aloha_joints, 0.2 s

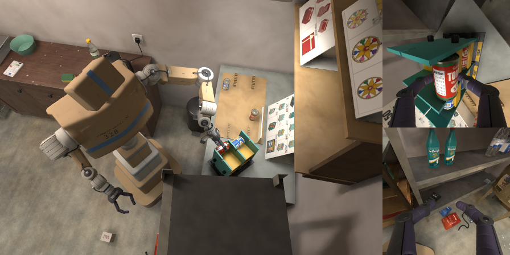R joints -34 -5 7 112 -14 -19 82, 334 -251 893, 85 11 -52, 17 -98 6, 40, tips 0 -29 146, 0 28 147. L joints 60 56 -65 108 -65 -45 117, 492 357 1030, 60 7 -80, -80 14 -59, 45, tips 0 30 145, 0 -31 146. Torso joints 643. Base. Camera 719 -104 2306, -32 30 -90, 71 71 -1
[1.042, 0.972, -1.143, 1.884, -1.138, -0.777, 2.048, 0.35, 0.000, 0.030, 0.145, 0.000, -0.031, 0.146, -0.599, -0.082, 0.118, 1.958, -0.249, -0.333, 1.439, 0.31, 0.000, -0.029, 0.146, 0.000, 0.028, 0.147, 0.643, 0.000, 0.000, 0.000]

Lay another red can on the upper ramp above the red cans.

[1.052, 0.920, -1.142, 1.787, -1.097, -0.778, 1.983, 0.24, 0.000, -0.001, 0.133, 0.000, 0.014, 0.125, -0.600, -0.082, 0.118, 1.958, -0.249, -0.332, 1.439, 0.32, 0.000, -0.028, 0.146, 0.000, 0.028, 0.146, 0.643, 0.000, 0.000, 0.000]
